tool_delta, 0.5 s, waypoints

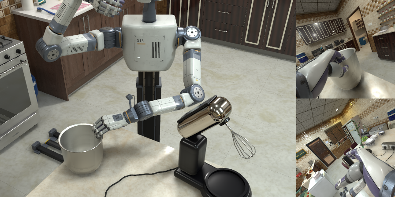R -114 449 1346, 96 28 -6, -2 -15 -99, 96, tips 15 -12 123, 21 106 124, 4 106 125, -13 107 122, -28 104 102. L -218 955 1127, -62 79 -1, 70 55 45, 0, tips 17 -52 120, 21 -69 125, 4 -62 124, -12 -63 121, -28 -73 109. Base. Camera 1082, 0 57 82, 100 0 0

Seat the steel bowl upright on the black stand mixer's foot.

R500500500 L509482474500500500500t502477486i499518494m501508497r500504499l500504500 B500500500
